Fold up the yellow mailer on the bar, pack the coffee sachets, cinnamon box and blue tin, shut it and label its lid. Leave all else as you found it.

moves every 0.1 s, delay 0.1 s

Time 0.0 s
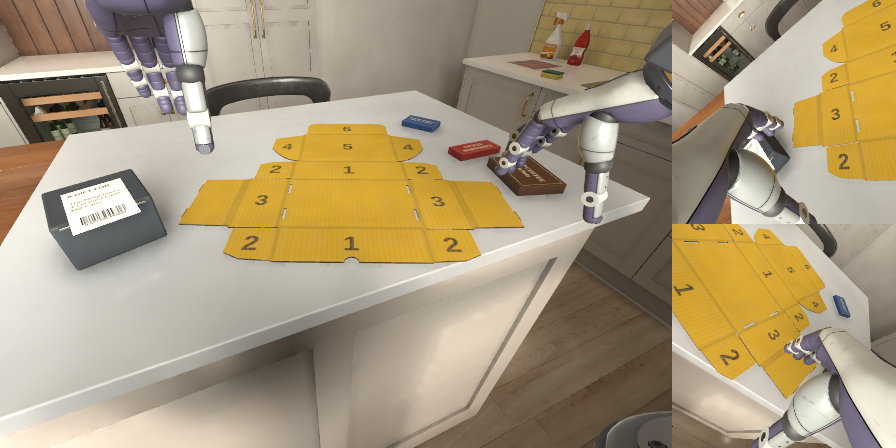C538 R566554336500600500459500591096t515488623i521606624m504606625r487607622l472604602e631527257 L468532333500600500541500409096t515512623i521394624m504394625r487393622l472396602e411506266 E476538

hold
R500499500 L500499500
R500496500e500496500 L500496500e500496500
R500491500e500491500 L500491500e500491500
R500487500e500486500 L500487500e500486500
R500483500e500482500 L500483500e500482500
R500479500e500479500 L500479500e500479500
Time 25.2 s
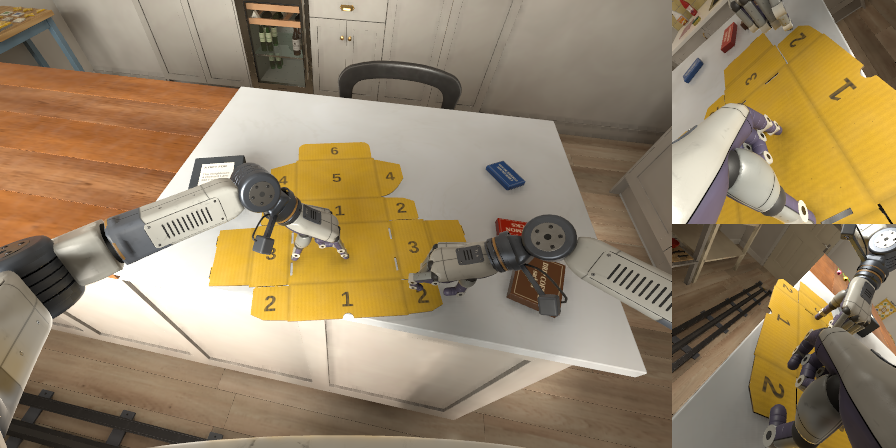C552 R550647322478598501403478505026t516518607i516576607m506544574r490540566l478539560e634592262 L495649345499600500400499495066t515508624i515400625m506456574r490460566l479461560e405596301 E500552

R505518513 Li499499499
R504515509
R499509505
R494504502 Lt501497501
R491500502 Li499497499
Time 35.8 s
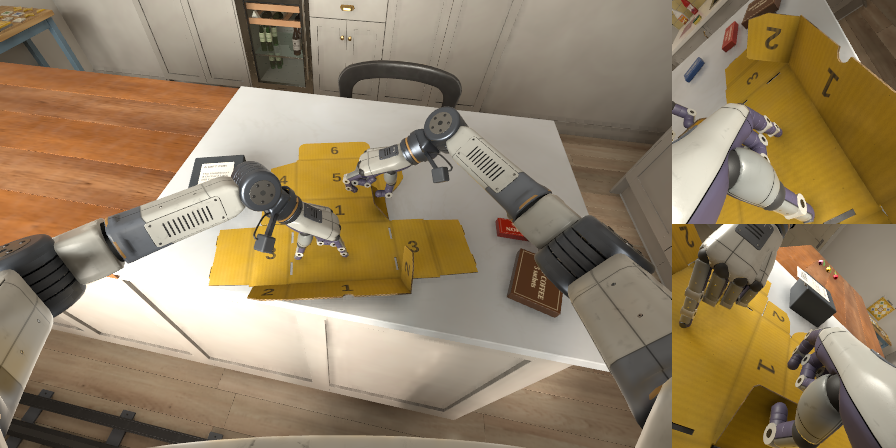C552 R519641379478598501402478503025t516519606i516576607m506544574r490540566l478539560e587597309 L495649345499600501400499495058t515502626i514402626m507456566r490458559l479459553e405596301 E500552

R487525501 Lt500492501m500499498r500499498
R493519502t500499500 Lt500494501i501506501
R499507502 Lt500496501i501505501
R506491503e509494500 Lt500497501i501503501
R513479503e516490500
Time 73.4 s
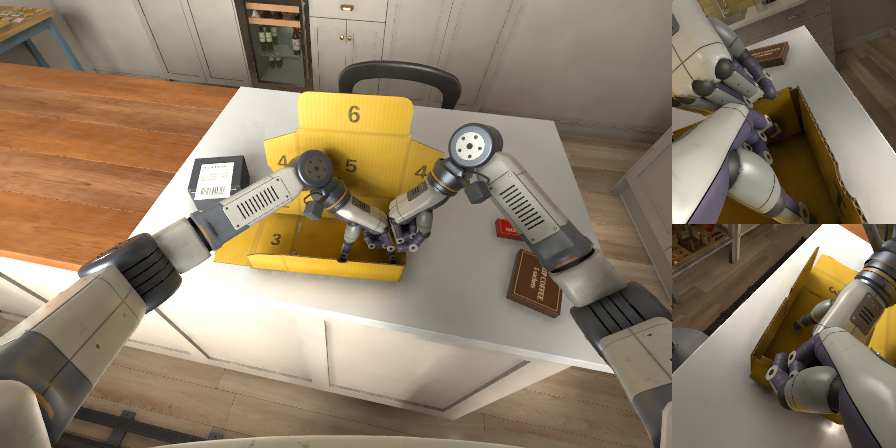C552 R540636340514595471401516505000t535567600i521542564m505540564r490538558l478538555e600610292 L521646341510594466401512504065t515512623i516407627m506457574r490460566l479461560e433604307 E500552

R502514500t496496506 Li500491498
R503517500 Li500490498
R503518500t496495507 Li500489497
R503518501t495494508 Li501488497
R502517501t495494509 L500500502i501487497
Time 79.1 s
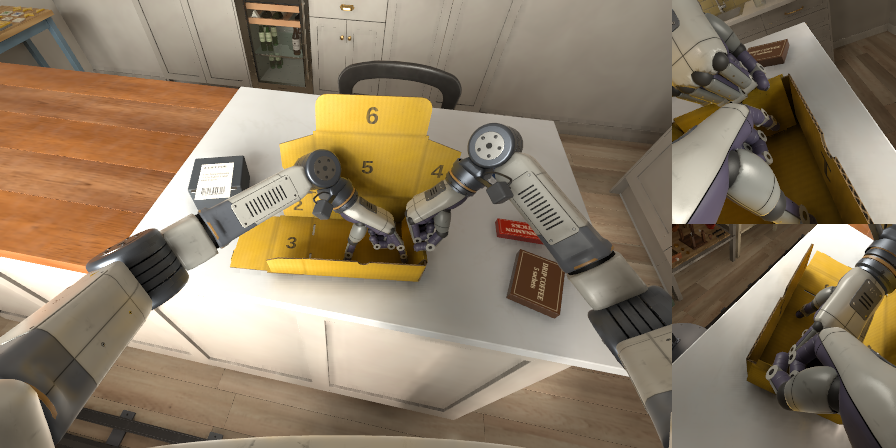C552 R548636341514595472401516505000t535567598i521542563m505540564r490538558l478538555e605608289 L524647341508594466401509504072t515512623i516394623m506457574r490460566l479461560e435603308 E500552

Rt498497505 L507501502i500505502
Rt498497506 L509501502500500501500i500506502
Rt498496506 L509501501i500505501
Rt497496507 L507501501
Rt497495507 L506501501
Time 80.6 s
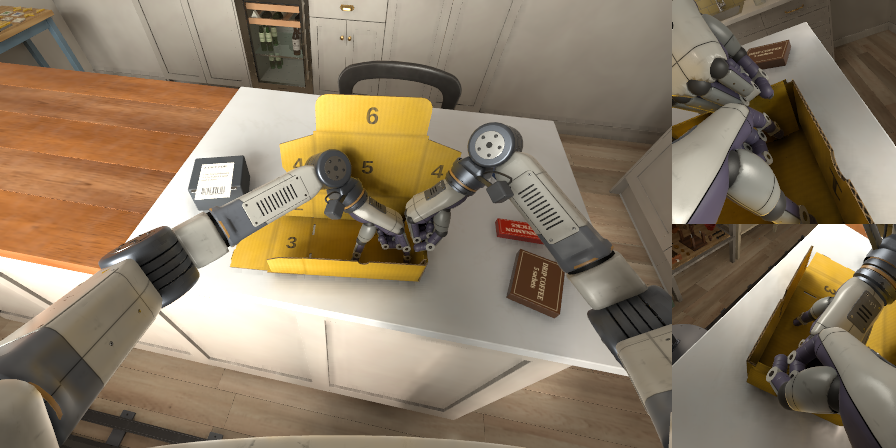C552 R548636341513595471401516505000t535566602i521542564m505540564r490538558l478538555e605608290 L528647341507594466400509504067t515512623i515405626m506457574r490460566l479461560e439603310 E500552

L502501502
hold
Li499497500
Li499498500
L501501502
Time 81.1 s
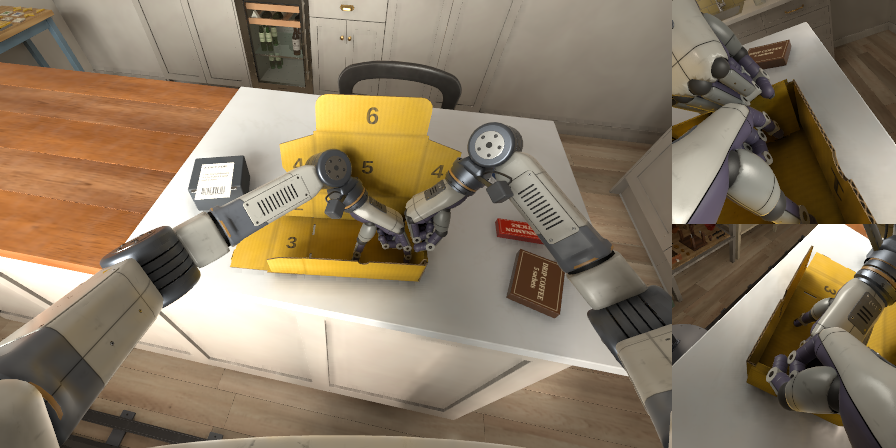C552 R548636341514595471401516505000t534566602i521542564m505540564r490538558l478538555e605608290 L528647341507594466400509504067t515512623i516405626m506457574r490460566l479461560e439603310 E500552

Rt496494506
hold
hold
hold
Li500498500
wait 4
Li501497499
hold
Li501496499
Li500496499
hold
hold
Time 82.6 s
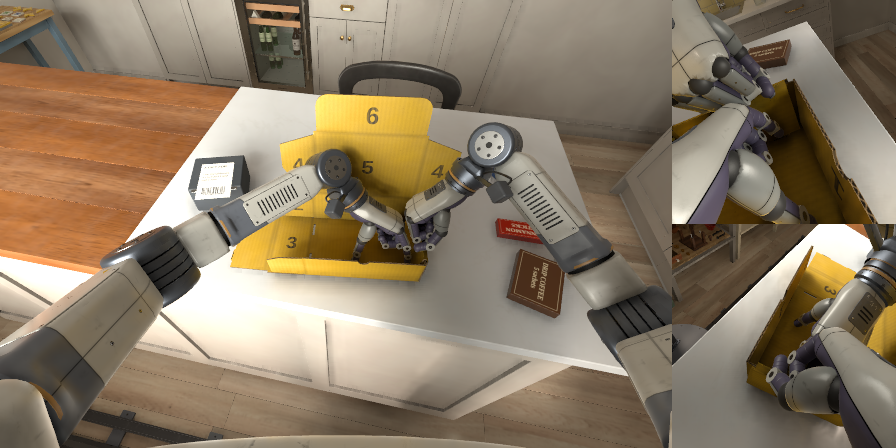C552 R548636341514595471401516505000t534565602i521542564m505540564r490538558l478538555e605608290 L528647341507594466400509504067t515512623i516405626m506457574r490460566l479461560e440603310 E500552

Li500498500
hold
Li500499500
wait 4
Li499498499
Rt497494506
hold
hold
Li500498500
hold
Li500499500
hold
hold
Li500499500
hold
hold
Li500499500
hold
hold
hold
Li500498499
hold
hold
hold
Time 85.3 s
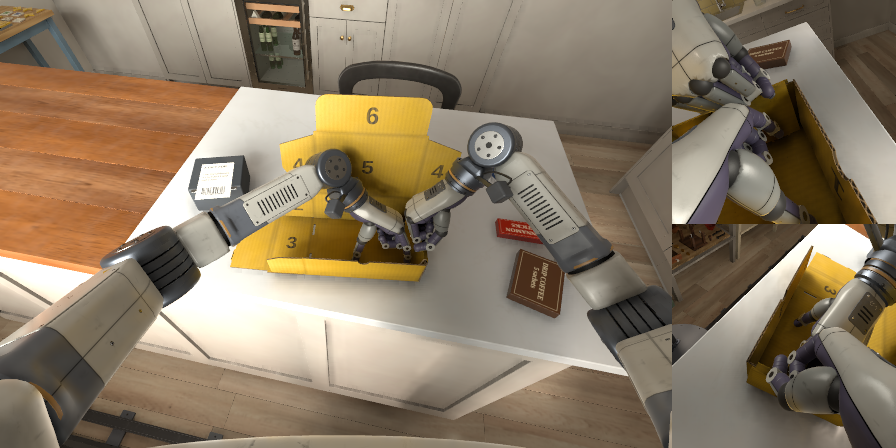C552 R548636341514595471401516505000t534565602i521542564m505540564r490538558l478538555e605608290 L528647341507594466400509504067t515512623i516405626m506457574r490460566l479461560e440603310 E500552

Li500498500
hold
Li500499500
hold
hold
Li500499500
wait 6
Rt497494507
Li500498500
Lt500497501i500502501
Li500501500
L503501501t500496501i500503500
Li500501500
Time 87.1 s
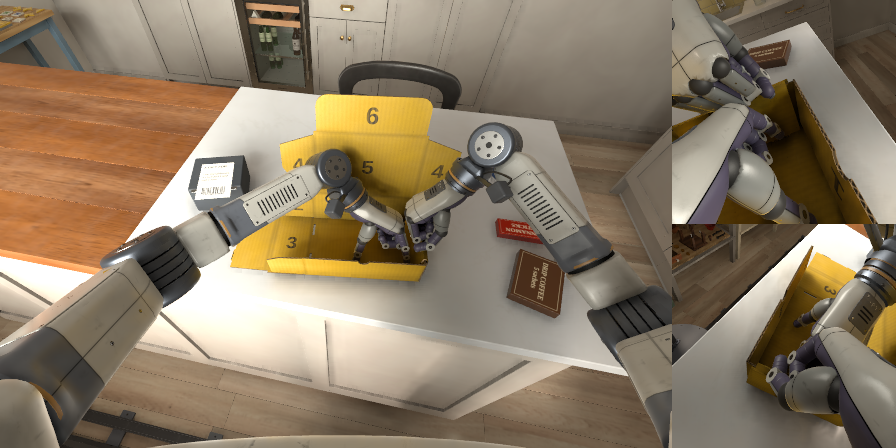C552 R548636341514595471401516505000t534565602i521542564m505540564r490538558l478538555e605608290 L528647341507594466400509504064t515510623i516407627m506457574r490460566l479461560e440603310 E500552

L502501502499500499500t500497501i500499501
L502501502t500496501i500496500
Lt500498500i500495499
Rt497494506 L502501501500500499500t499496500i499497498
L502502502t499500500i500494499
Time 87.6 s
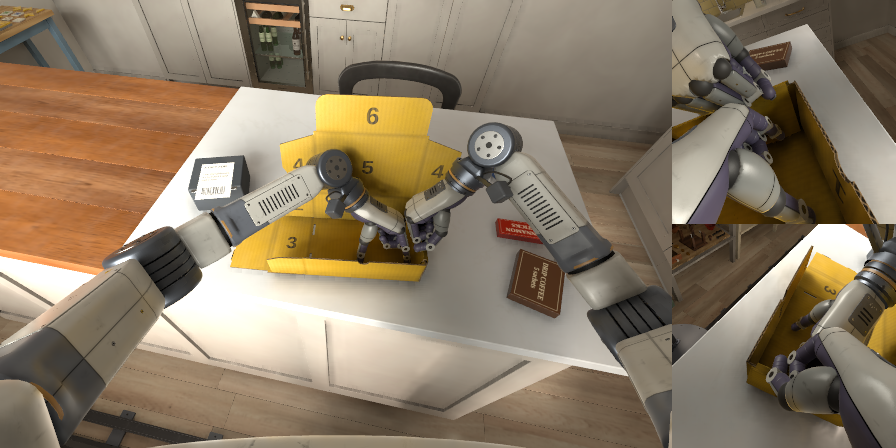C552 R548636341514595471401516505000t534565602i521542564m505540564r490538558l478538555e605608290 L529647341508593465401510504058t515505625i516408627m506457574r490460566l479461560e440603309 E500552

L501504502500500497500t500495501i499500500m500500498r500500498l500499498
L501507502500500495500t500494501i500502500m500500497r500500497l501500497
L500509501500500495500m500500497r500500497l501500497
L500511501499500496500m500500497r500500497l500500497
R503507500500499499500 L500512500m500500497r500500497
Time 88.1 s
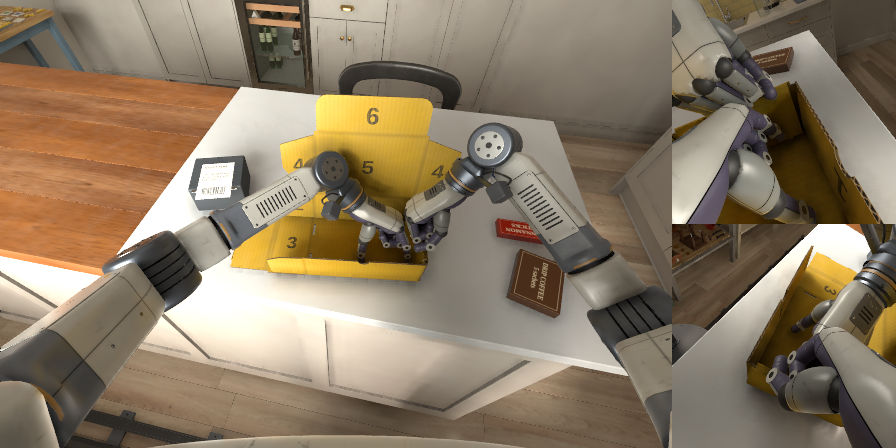C552 R548636341514595472401516505000t534565602i521542564m505540564r490538558l478538555e605608290 L529647342513593466401515504057t516505625i515410627m506457571r490460563l479461557e440604309 E500552

R504504501500497499500 L501513500m500500497l500499498
R506499502500497499500 Lm500500497r500499498
R508495502e506493502
R508495501500499500500e508492501 L502512498t497494501i500498500r500499500
R507498501t499497503 L503512497500500498500t496497500i499495499m500500503r500500502l500500502
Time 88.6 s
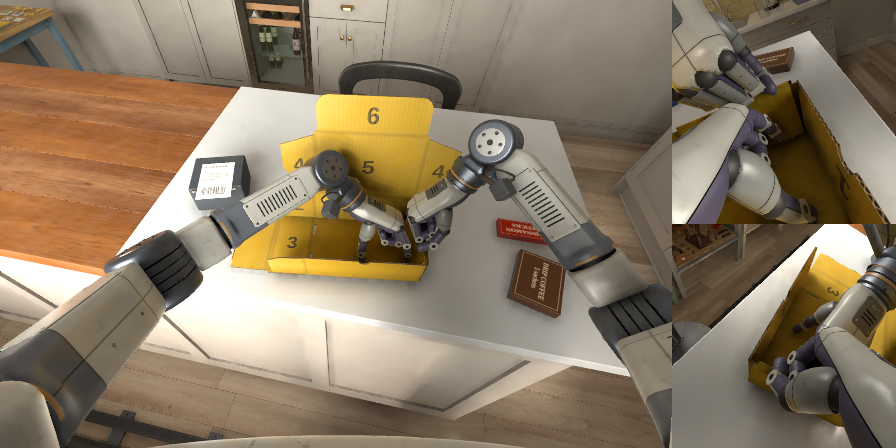C552 R549635341515595472401517502000t533563604i521542564m505540564r490538558l478538555e606607290 L530647342513593466401515504057t519504625i515410627m506456567r490459560l479460554e441604309 E500552

R506501501t500498502 L504512497t496501500i499491499m500500506l500500503
Rt501499501 L504511497499500498500m500500506r500500502l500500503
L504511498499499498500t496502500i501488497m500500504r500500502
Rt501500500 L503510498499499498500t495500500i500488497m500500502r500500502l500500502
L503510498499500498500t495503499i501484495r500500502
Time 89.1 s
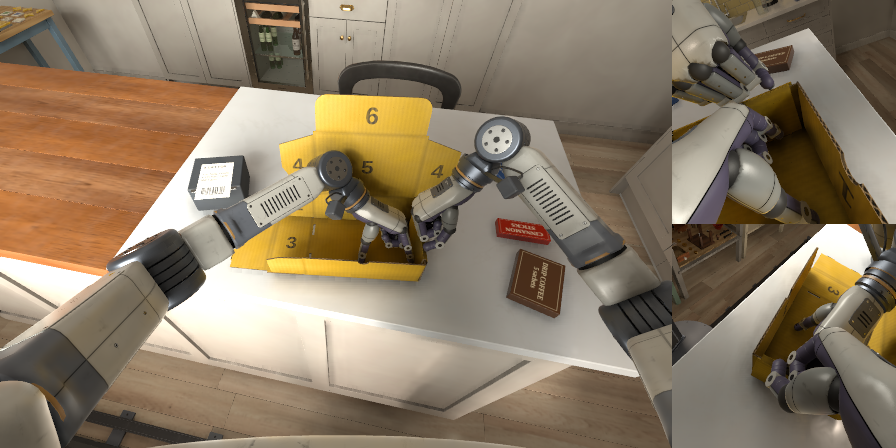C552 R551634341515595472401516502000t533562606i521542564m505540564r490538558l478538555e607606290 L531647342511593466401513504064t518510624i515405627m506457573r490459563l478460558e441604309 E500552

Rt501501499 L504509498t494503499i500481494r500500502
Rt501502498 L504509498t493503499i500479493r500500502l501501501
Rt501503497 L504509498500500499500i501477492
Rt500503497 Lt492503498i500475490
Lt492503498i501475490
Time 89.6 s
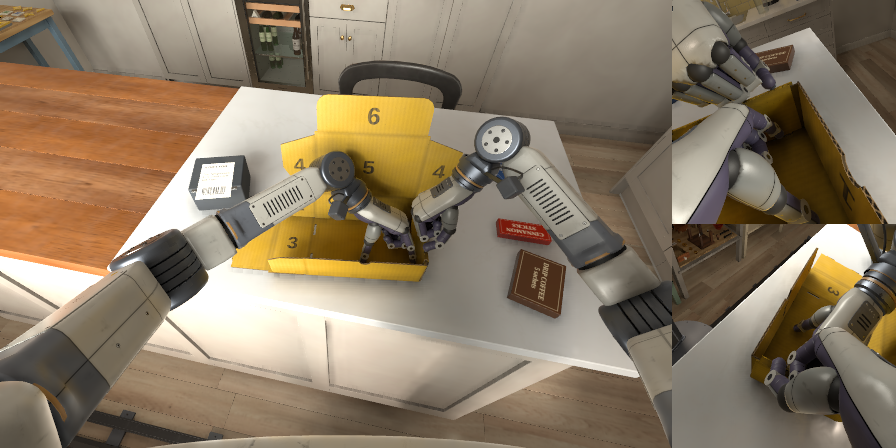C552 R551634340515595472401517502000t535563604i521542564m505540564r490538558l478538555e608606290 L532648342511593466401512504066t518511624i515404626m506457574r490459566l479461560e443604309 E500552

Li500476489
Lt493501499
Lt493499500i500480490
hold
L501508499
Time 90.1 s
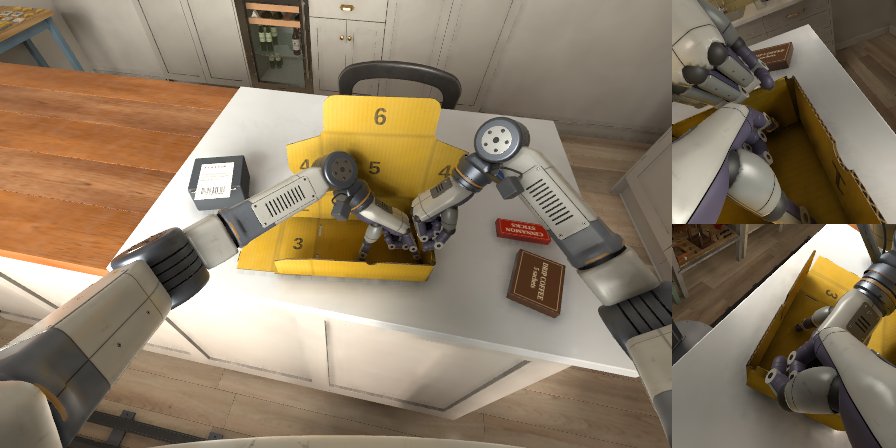C552 R551634340515595472401517502000t535564603i521542563m505540564r490538558l478538555e607606290 L532648342509594466401511504074t515514622i515394624m506457574r490459566l479461560e443603309 E500552

R501501502 Lt493498500
Li501484491
Lt494498500
Li500485492
hold
Lt494497500
R503501502 Li500486492
R508502501
R512503501 L502508499499500496500t492496500
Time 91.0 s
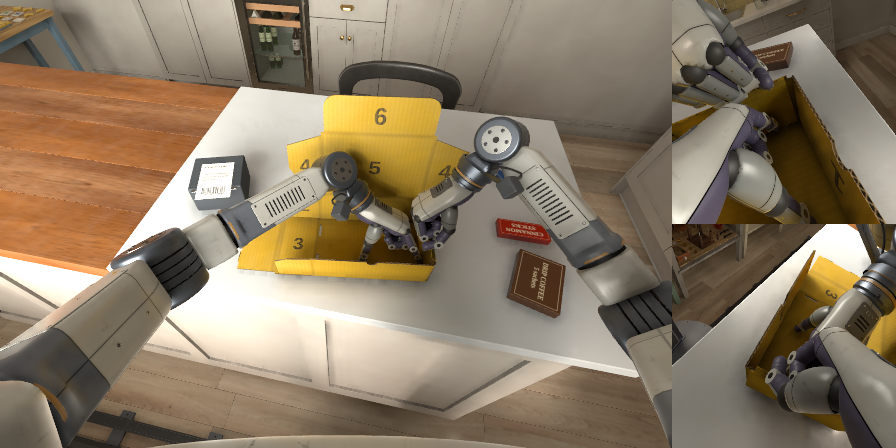C552 R551634341515595472401517502000t535564603i521542563m505540564r490538558l478538555e607606290 L532648342509594466401511504073t515513623i515393623m506457574r490459566l479461560e443604309 E500552

R510506501499499500500 Li501487493
R505509502
R503512502 L503508500t492495501
R502514502t499500501 L504508500t492494501i501487494
R502516501 Lt493494501i501487494
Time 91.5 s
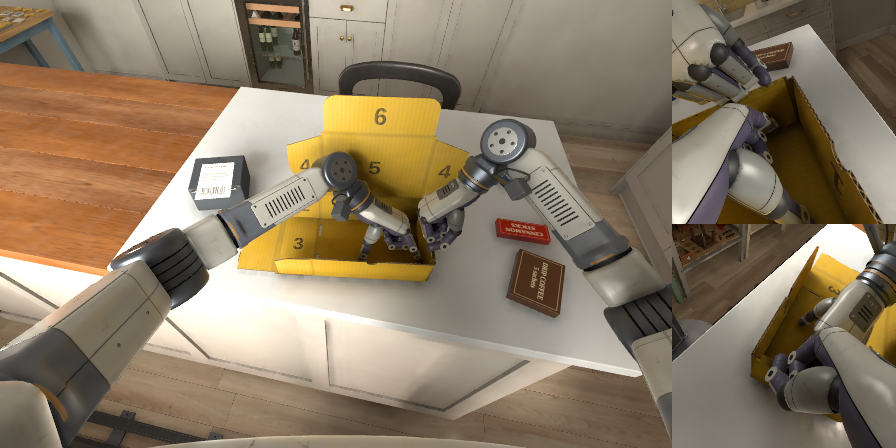C552 R554635341515595472401516501000t536566600i521542563m505540564r490538558l478538555e608606290 L532648342509594466401511504074t514514622i515394623m506457574r490459566l479461560e443604310 E500552

R502518501t498499504 Lt494493501
R502520501t497499505r501500500 Lt495493501i502487494
R503521501 Lt496492502
R503521501499501497500t496499506m501500500 Lt495491502
R502520501 Lt496491502i503488495
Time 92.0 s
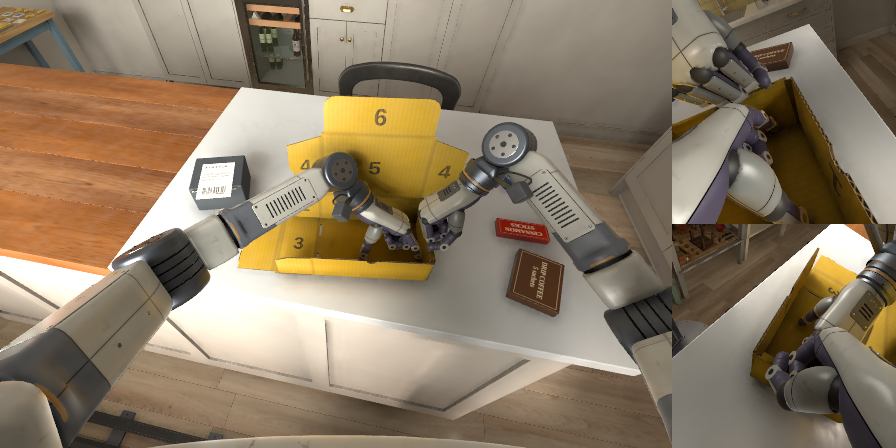C552 R555637342513595473401513500000t536567597i521542563m505540564r490537559l478538555e609606290 L532648342509594467401511503074t513514622i514394623m506457574r490459566l479461560e443604311 E500552

R502515501t495498507 Lt497490502i503490496
R501509501t495498508 Lt498490502i504492497
R500502502t495498509 Li503494498
R499497502t495496509r499501500 Lt498490502i502496499
R500498502t495496508r499500500 Lt497492501i501499500
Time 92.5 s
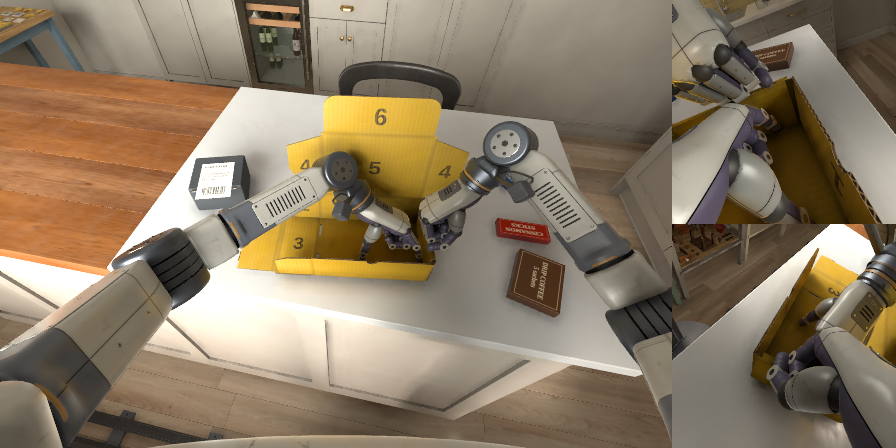C552 R555636341514595472401514501000t535567600i521542564m506540564r491537559l478538555e609606289 L532648342509594467401511503075t515515622i516394623m506457574r490459566l479461560e443604310 E500552

Lt497493501i500501501
Rt496497504 Li500503501
Rt497496504 Lt495493501i500505502
Lt497493501i499503501
Lt497492501i499499500
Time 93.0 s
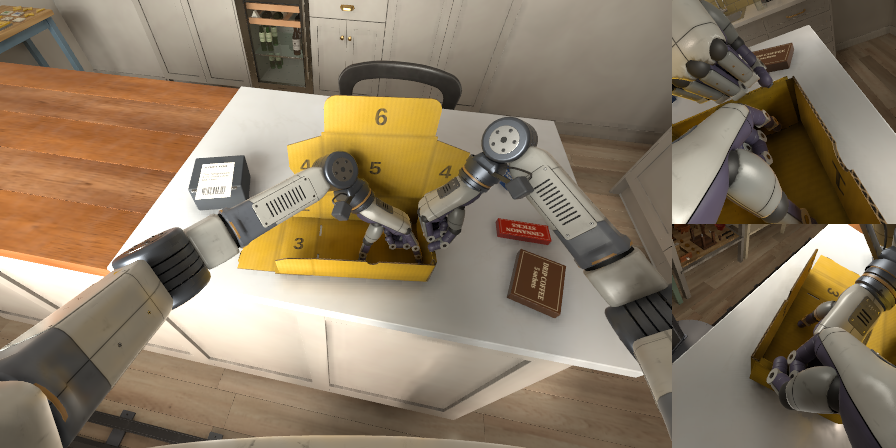C552 R554634341515595472401516501000t533565605i521542564m506540564r490538559l478538555e609605289 L532648342509594466401511504074t516515622i517396624m506457574r490459566l479461560e443604310 E500552

Rt498496503 Li499498499
hold
Rt498497502
Rt499497501
hold
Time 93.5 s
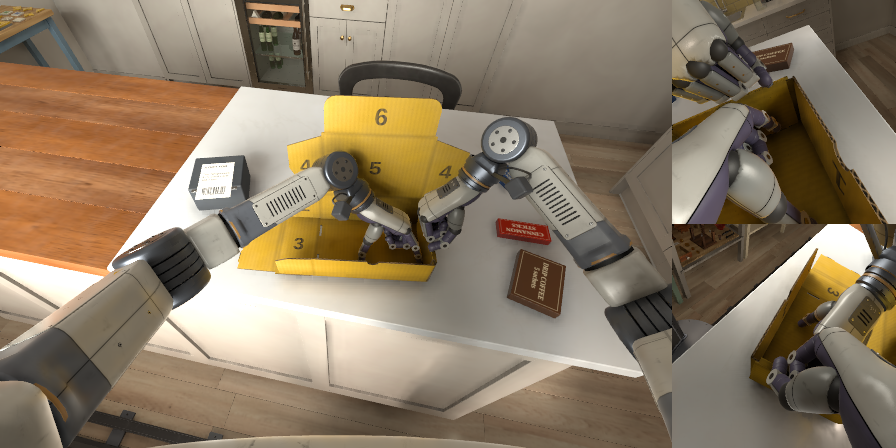C552 R554634341515595472401516501000t533564604i521542564m506540564r490538559l478538555e609605289 L532648342509594466401511504074t516515621i516396624m506457574r490459566l479461560e443603309 E500552

Rt499498500
Rt499499500 L503508498
Rt500499500
Rt500500501
Rt500500501 Lt497491502
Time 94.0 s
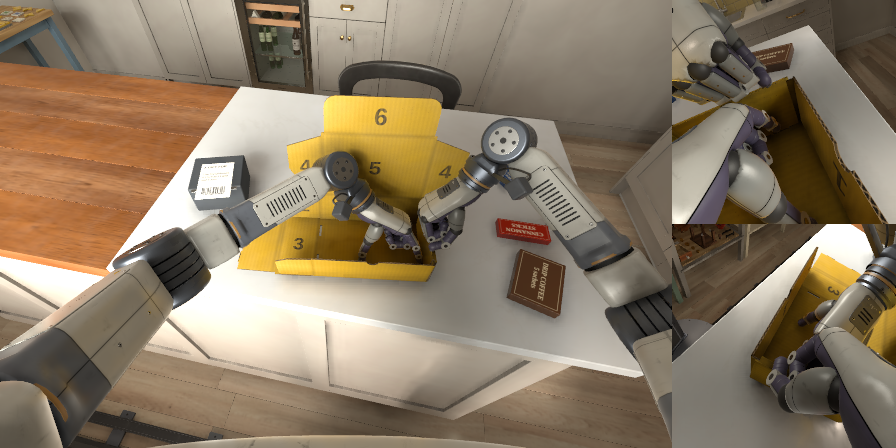C552 R554635341515595472401516501000t533564602i521542563m506540564r490538559l478538555e609605289 L532648342509594466401511504074t516515621i516396624m506457574r490459566l479461560e443604309 E500552

Rt500500501
Rt500501500
hold
Lt496491502i499499500
hold
Rt500501500 Lt496492501
Li500498499
hold
Rt500501499 Li500498499
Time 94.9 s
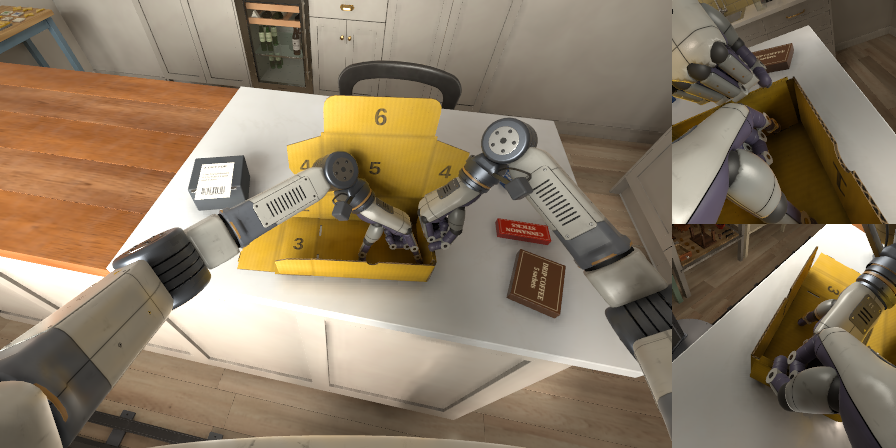C552 R554635341515595472401516501000t534565602i521542563m506540564r490538559l478538555e609605289 L532648342509594466401511504074t516515621i515396624m506457574r490459566l479461560e443604309 E500552

Li500499500
hold
hold
Rt500501500
hold
Li500498499
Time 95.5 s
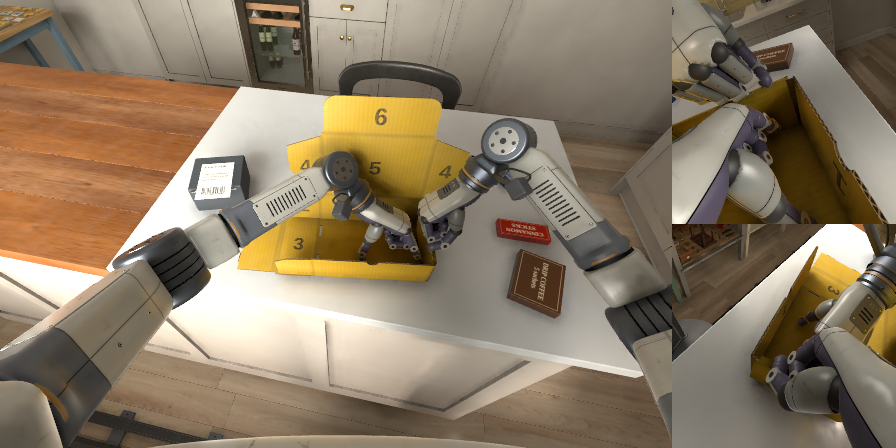C552 R554635341516595472401517501000t534565602i521542563m506540564r490538559l478538555e609605289 L532648342509594466401511504074t516514621i515396624m506457574r490459566l479461560e443603309 E500552

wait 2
Li500498499
Rt500501499
Li500497499
hold
R501501501 Li500495498
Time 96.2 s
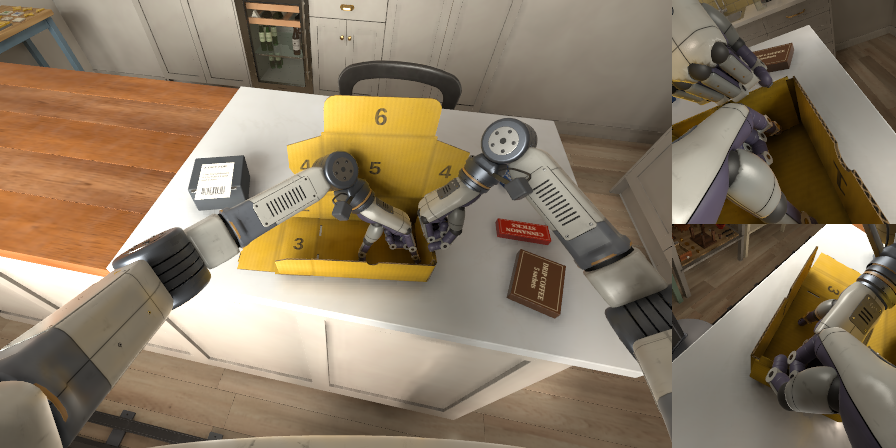C552 R554635341516595472401517501000t535565602i521542563m506540564r490538559l478538555e609605289 L532648342509594466401511504072t516515621i515399625m506457574r490459566l479461560e443603309 E500552

Li500495498
Li500494498
hold
Li500493497
hold
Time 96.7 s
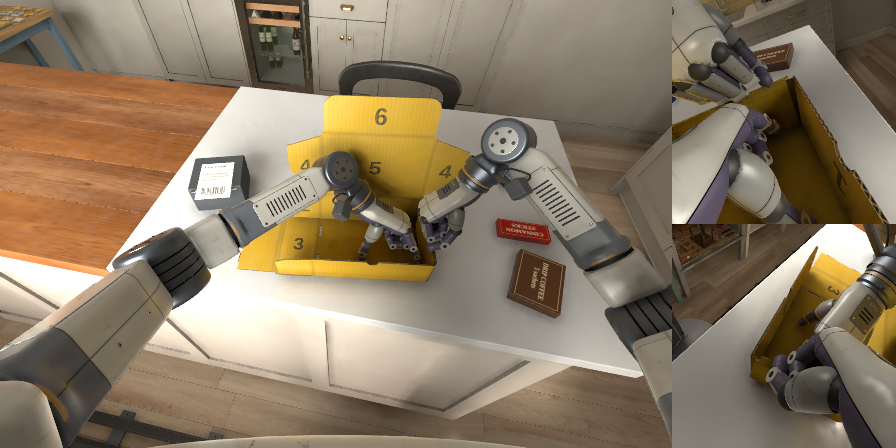C552 R554635341516595472401517501000t535565602i521542563m506540564r490538559l478538555e609605289 L532648342509594466401511504074t516515621i515396624m506457574r490459566l479461560e443603309 E500552

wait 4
Rt499501500
Li499494497
hold
Li500494497
hold
Li500493497
hold
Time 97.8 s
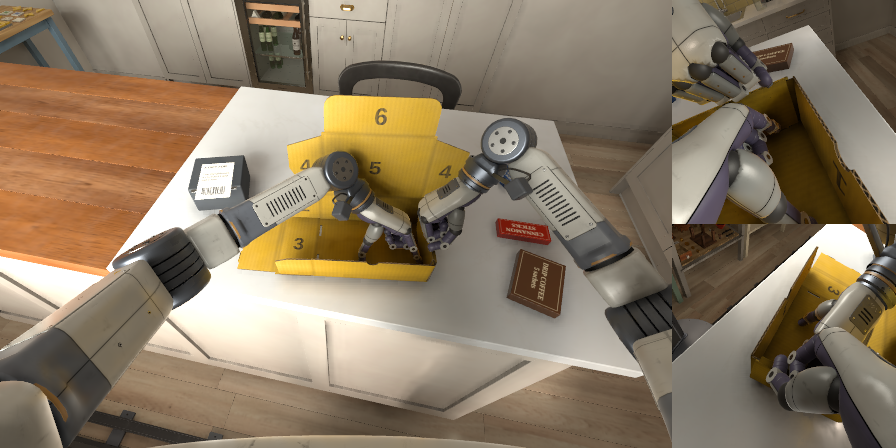C552 R554635341516595472401517501000t534565602i521542563m506540564r490538559l478538555e609605289 L532648342509594466401511504073t516514621i515396624m506457574r490459566l479461560e443603309 E500552

hold
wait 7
Rt500500499
R501503501
R502508502 Li500494497
R503513502t500500501
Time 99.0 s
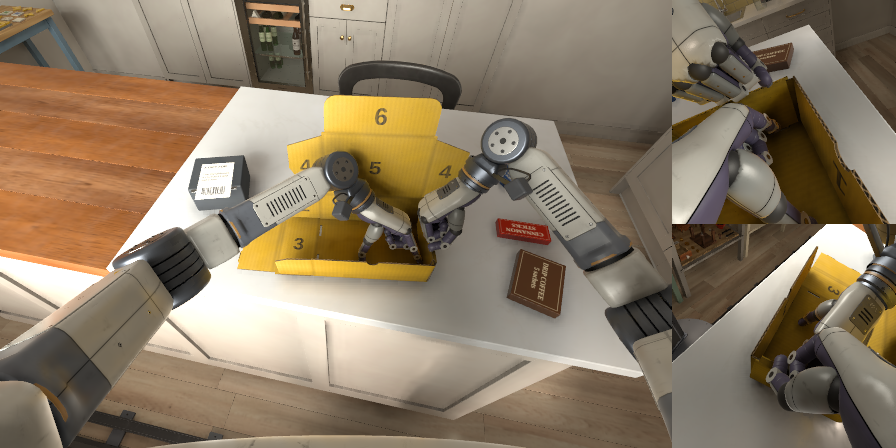C552 R554635341516595472401517501000t534565601i521542563m506540564r490538559l478538555e609605289 L532648342509594466401511504074t516514621i515395624m506457574r490459566l479461560e443603309 E500552

R504517501t499500502 Li500493497
R503519501t498499503
R503521501m499500500 Li501493496
R504523501t497499504r501500500 Lt498490502i501495497
Rt496498506 L500508501i501496498
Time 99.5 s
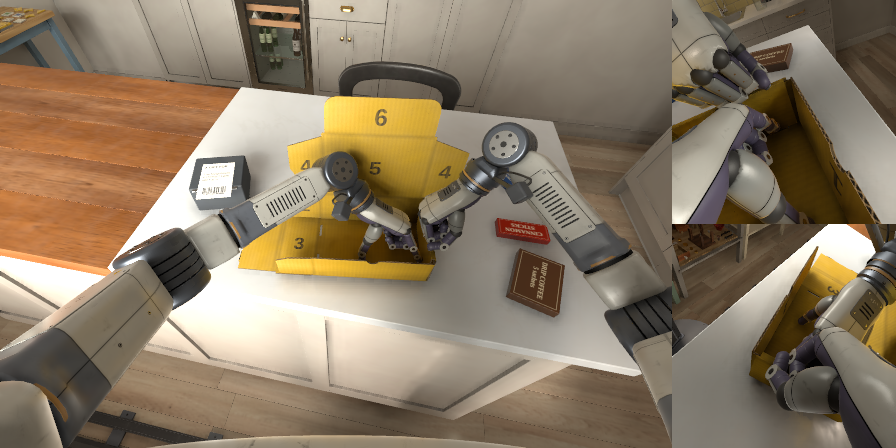C552 R555637342513596474401514501000t536567597i521542563m506540564r490537558l478538555e609606290 L532648342509594467401511504074t514514621i515394624m506457574r490459566l479461560e444604311 E500552

R504522500t496498507 L498507502t500491504i500502500
R503518500t495498508r500501500 L497507502t502493503i500504501
R503513501 L497508503498499496500t503492502i500505501
R502509501t495497508 L496508503t502494502i500501500
R501505501t494496509 L496509502t502491502i500501500m500500498r500500498l500500498
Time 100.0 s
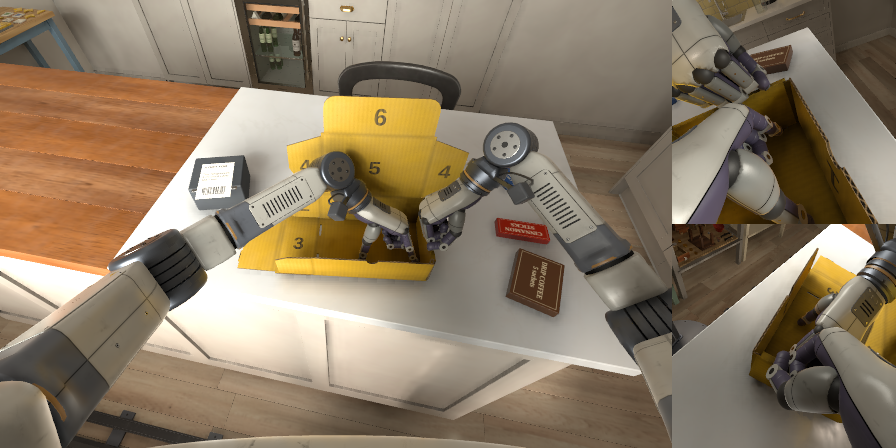C552 R555636342513596474401513500000t536568597i521542563m505540564r490538559l478538555e609606289 L531647342511594466401513504066t513511623i515402626m506457574r490459566l479461560e441604310 E500552

R500500501t494495510 L496509500499500497500t501491502i500501500m500500497r500500497l500500497
R501497502t494494510 Lm500500497
R501498502t495494509 Lm500500497r500500497l500500497
L499510499m500500497r500500497
Rt497495506 Lm500500497l500499498
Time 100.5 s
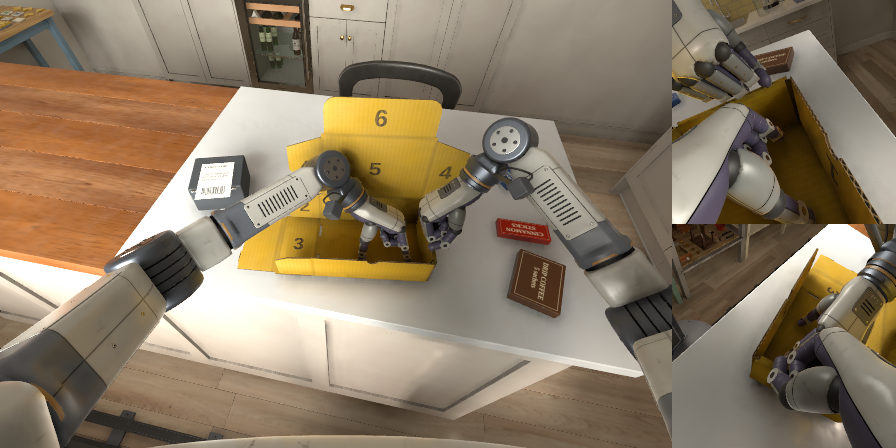C552 R554634341515595472401516501000t533565604i521542564m505540564r490538559l478538555e609605289 L530647342512593466401514504058t516506624i515409628m506457570r490460563l479461557e440604309 E500552

Rt497494505 Lm500500497r500499498l500499498
Rt498494505 Lm500499498
hold
Rt499495504
Rt499495503 Lr499499499
Rt500495503
Rt500496502
Rt500497501 Lt499494501
hold
Rt500499500
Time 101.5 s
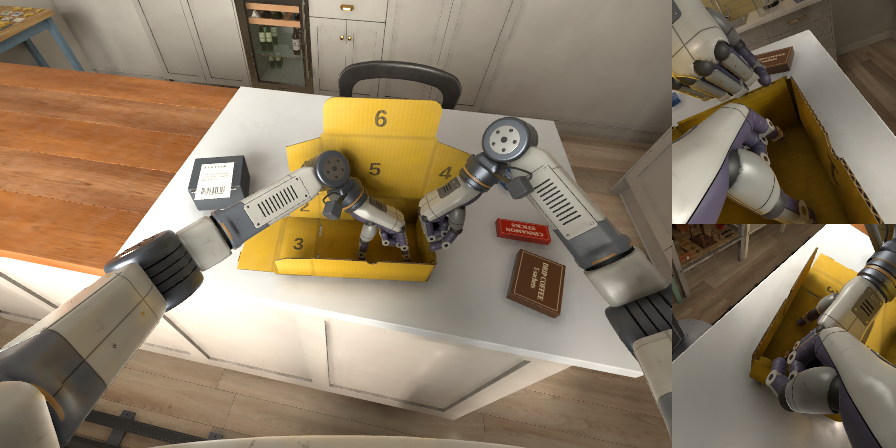C552 R554634341515595472401516501000t533563604i521542563m505540564r490538559l478538555e609605289 L530647342512593466401514504059t516506624i515409628m506456566r490458559l478460554e440604308 E500552

Rt500499500
Rt501500499
hold
hold
Rt500501500
Rt500502499
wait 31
R499495501 L493501499t499494501
R498490501e503493504 L487490499t499498501i500493499m500501502r500500502l501500502
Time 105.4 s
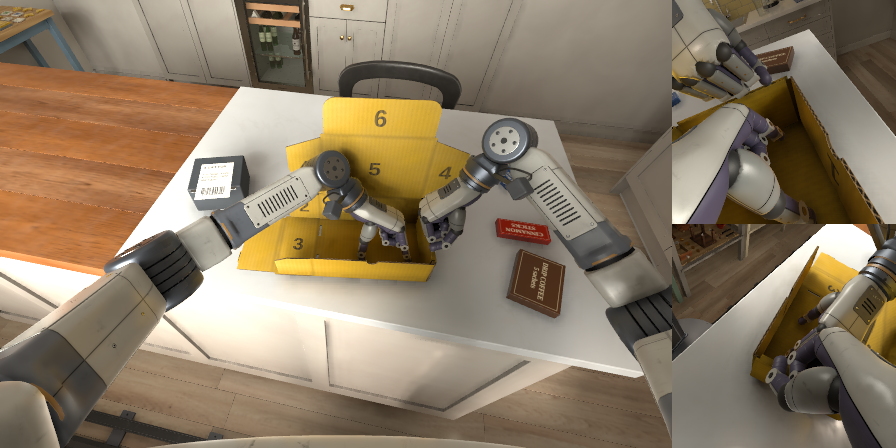C552 R555635341516595472401517501000t534564602i521542563m505540564r490538559l478538555e609605289 L529647342512593466401514504059t516506624i515409628m506456566r490458559l478460554e440604308 E500552

R498491501e504492504 L483471499t500506499i500488497m500501505r500502504l500500503
L482453498t500510498i500487497m500501507r500501503l500501503e475485505
L478448496501500499500r500500502e471481506
R498499499501500500500 L473453492502500501500r500500502l500500502
R486499501504500502500e499499501 L463465488505499502500
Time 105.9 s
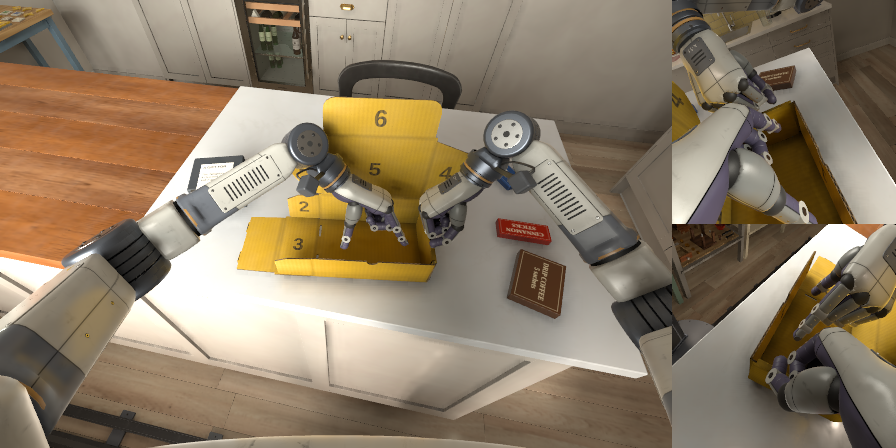C552 R554632340516595472401517501000t534564602i521542563m505540564r490538559l478538555e610603290 L520629340514593467401516504070t515511623i515396624m506457573r490459563l478461557e429599309 E500552

R472498503508501503500e496501502 L453478485507498503500r500500502l501500502
R463498504510501504500 L447489481508497504500r500500502
R461498504511501504500 L445493480509498504500
R463503503511501504500 L445494479509498504500r500501501
R468511503510501504500 L447497481509498504500
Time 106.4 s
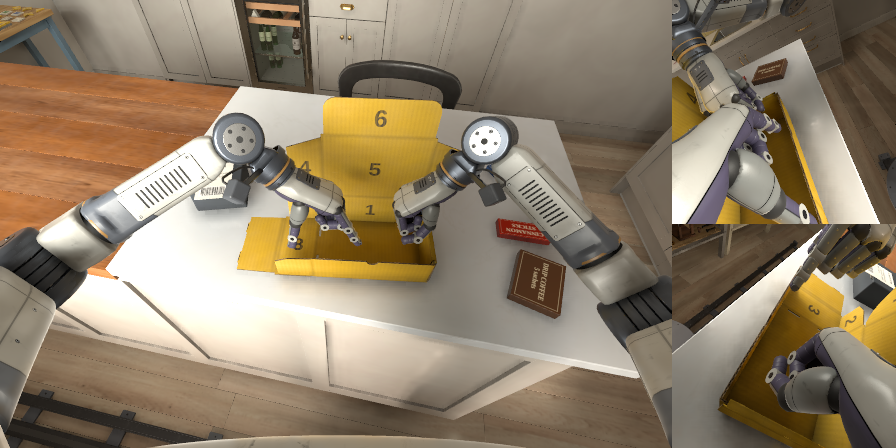C552 R539631343510599486401511504000t534564602i521542563m505540564r490538559l478538555e607605291 L496620332509598481400510502071t515512623i515396624m506457574r490459566l479461559e405595301 E500552

R479523502507500503500 L449504483509498504500
R490532501 L451514487509498504500
R497537501 L458529495507498504500
R499537501 L467541502506498503500
R500532501 L477541505504499502500
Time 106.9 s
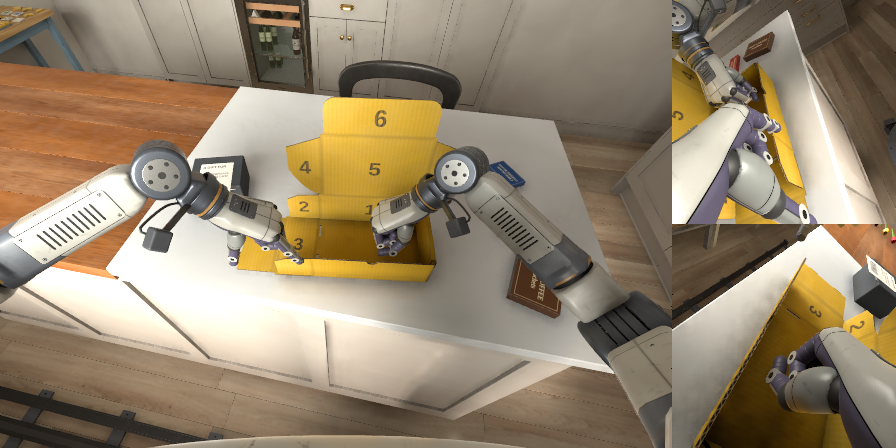C552 R531645344507600494400507505000t534564602i521542563m505540564r490538559l478538555e602611288 L471627327503600496400503499071t515512623i515396624m506457574r490460566l479461559e384591283 E500552

R501525500 L485532505503500502500
R501514500 L492518503502500501500
hold
L500501500
hold
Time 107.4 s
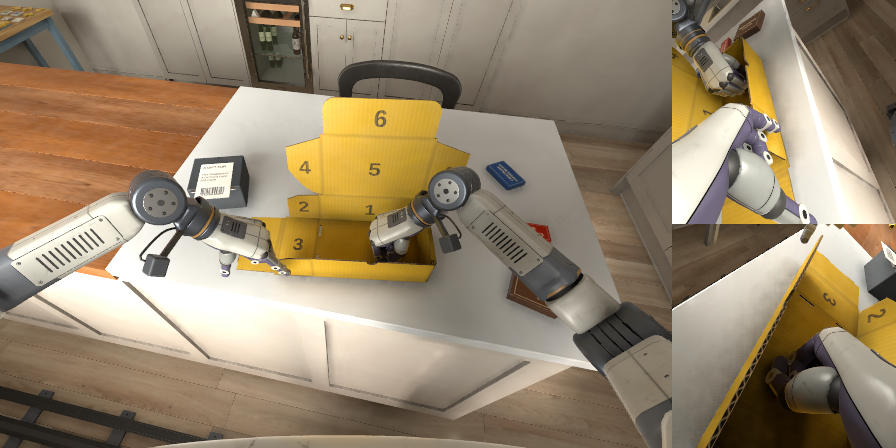C552 R531653344507600494400507505000t534564602i521542563m505540564r490538559l478538555e601614285 L465638328501600500400501498071t515512623i515396624m506457574r490460566l479461559e380593276 E500552

hold
hold
hold
R499499499 L500499499
hold
hold
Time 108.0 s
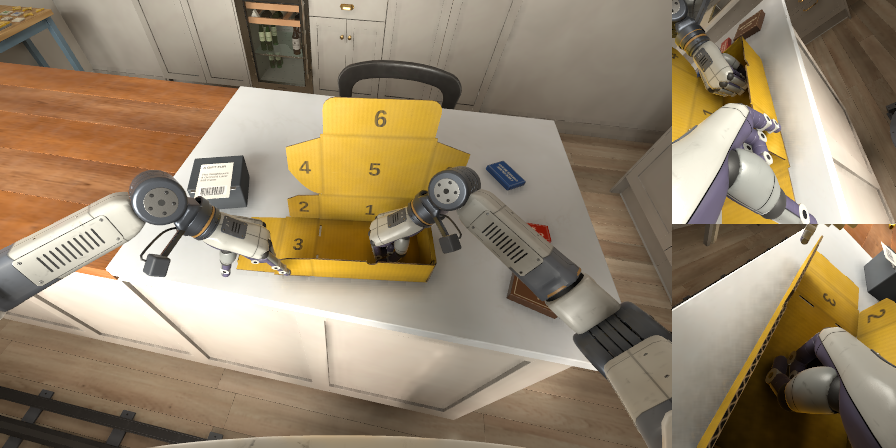C552 R531653343507600494400507505000t534564602i521542563m505540564r490538559l478538555e601614285 L465638328501600500400501498071t515512623i515396624m506457574r490460566l479461559e380593276 E500552

hold
hold
hold
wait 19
R499505500 L499499501
R498510500 L499498502
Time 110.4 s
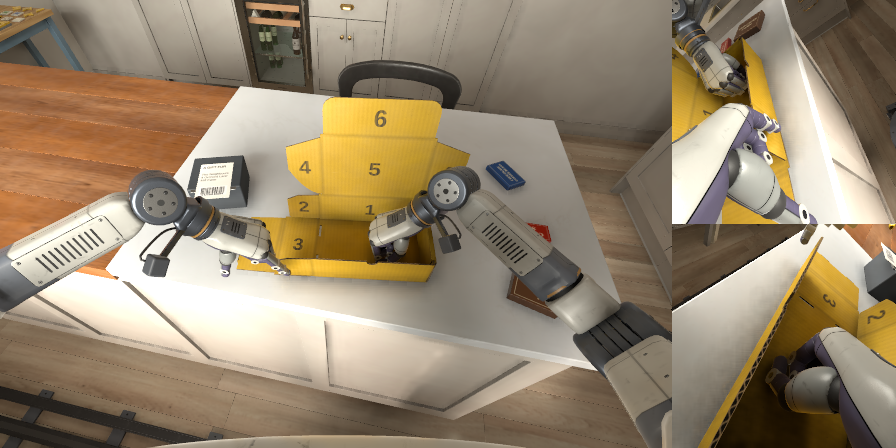C552 R531653343507600494400507505000t534564602i521542563m505540564r490538559l478538555e601614285 L465638328501600500400501498071t515512623i515396624m506457574r490460566l479461559e380593276 E500552

R498512499 L498498502
R498512499 L499498503
L499499509e502497507
R498510499 L500499517
Rt500499504 L502500525
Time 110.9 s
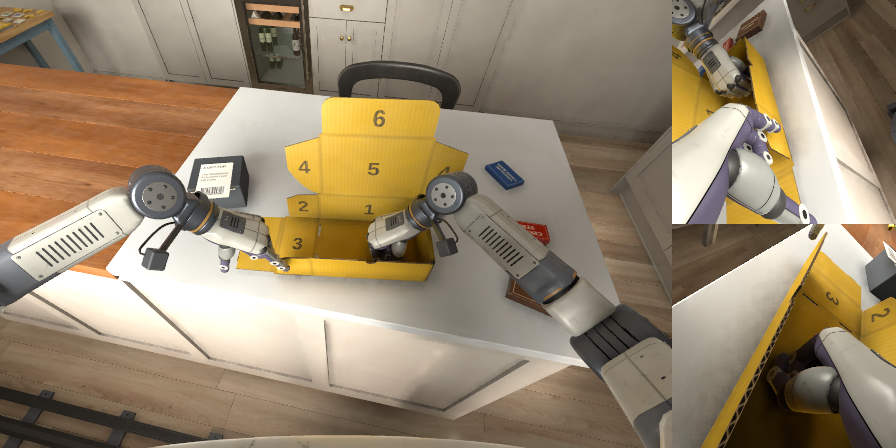C552 R530655344505600495400506505000t534567598i521542563m505540564r490538559l478538555e600615286 L465637331501600500400501498071t515512623i515396624m506457574r490460566l479461559e380592278 E500552

R498509499 L505501529
Rt500499505 L512501529i499498499
R498509499500501498500 L520500526
Rt500498506 L526499519i498497499
Rt500497507 L530499510i498495498
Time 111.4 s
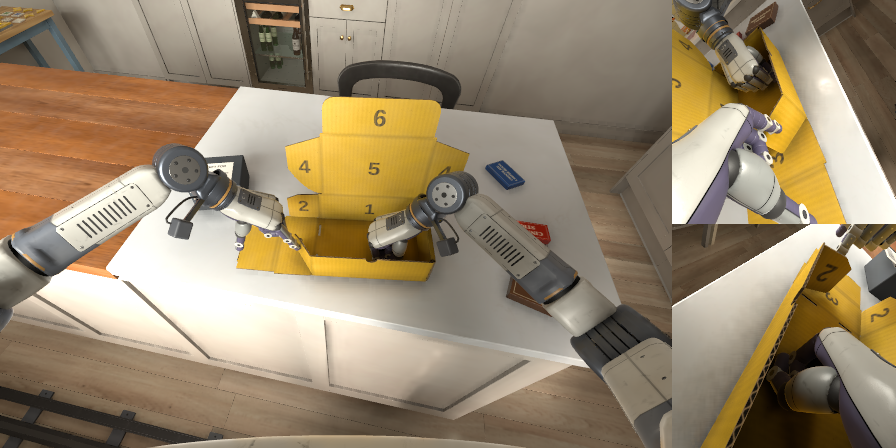C552 R530655344505600494400505506000t534567598i521542563m505540564r490538559l478538555e600615285 L471636343501600500400501498070t515512623i516398625m506457574r490460566l479461559e388594287 E500552

L531499499i498494498
L529499491
Rt499495508 L524499485i500495498
L518500482
Rt499494509 L512502481
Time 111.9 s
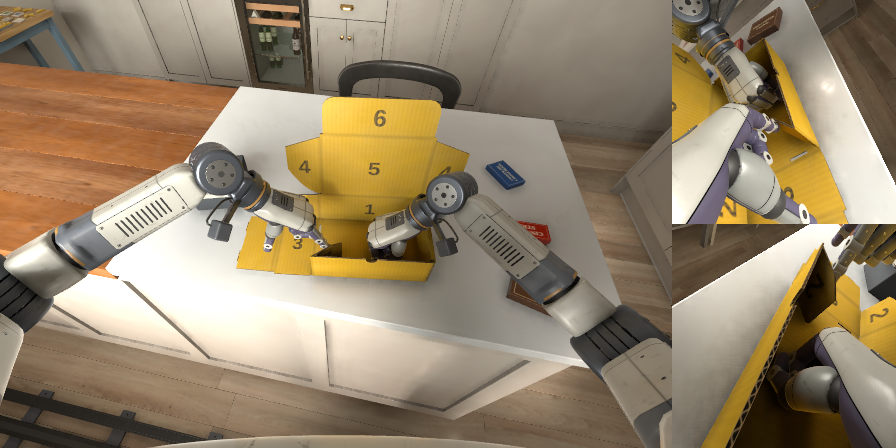C552 R530655344505600494400505506000t535568599i521542563m505540564r490538559l478538555e600615285 L485636340501600500400501498072t515512623i514395624m506457574r490460566l479461559e396597293 E500552

L506502486
Rt499493509 L499501502i501497499
Rt499493510 L492500517i502497499
Rt499493510 L485500524
Rt499492510 L480500522i502499500
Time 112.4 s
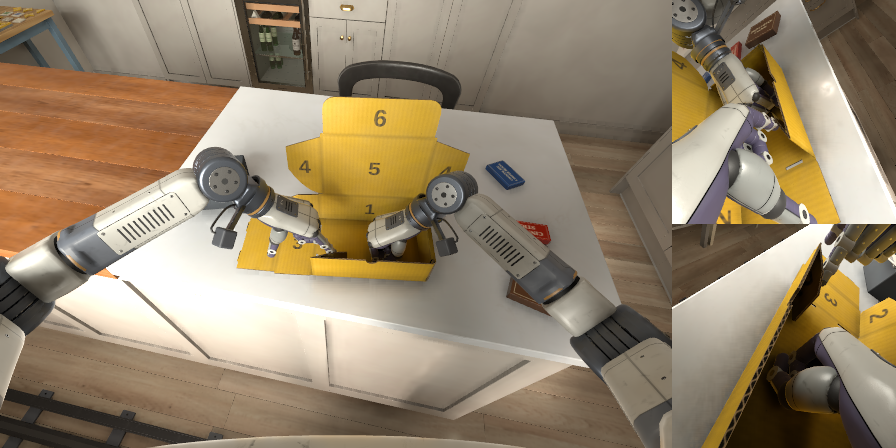C552 R530655344505600494400505506000t534567600i521542563m505540564r490538559l478538555e600615286 L486636339501600500400501498073t515512623i515392623m506457574r490460566l479461559e396598293 E500552

L476500515i501499500
Rt499491510 L474499511500499500500i500501500
L468490517500491498500
Rt499491510 L462480526500482496500e478485486
Rt499490510 L458477531501476495500
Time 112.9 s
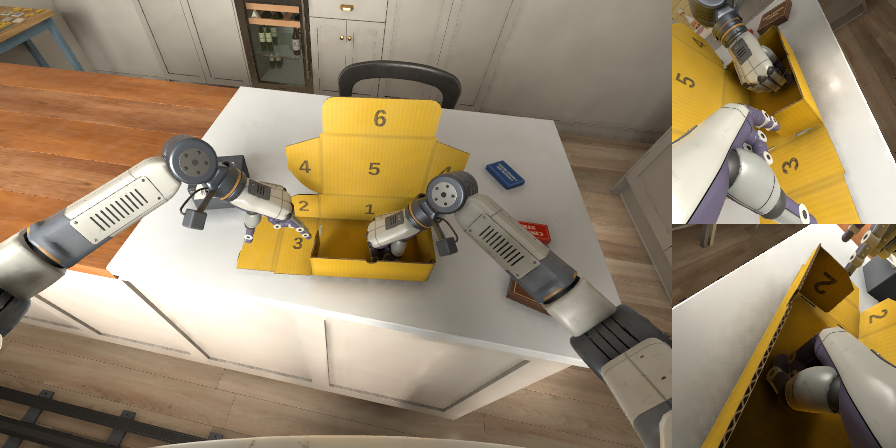C552 R529655344505600494400505506000t534567601i521542564m505540564r490538559l478538555e600615286 L472633347503600501401503490072t515512623i515394623m506457574r490460566l479461559e392595291 E500552

L459481533501475495500
Rt499490511 L466488537501478495500
L475494543501482496500
L491501549501489498500
L508507549
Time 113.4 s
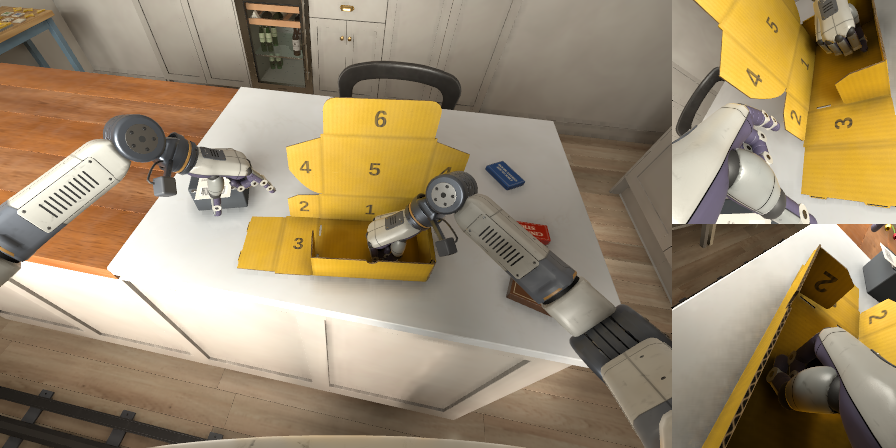C552 R530655344505600494400505506000t534566602i521542564m505540564r490538559l478538555e601615286 L456625365511599505412512455072t515512623i515394623m506457574r490460566l479461559e385590286 E500552

Rt500490510 L524517531
L532525510
L531529496
Rt499489510 L524527491e507510500
L511518485
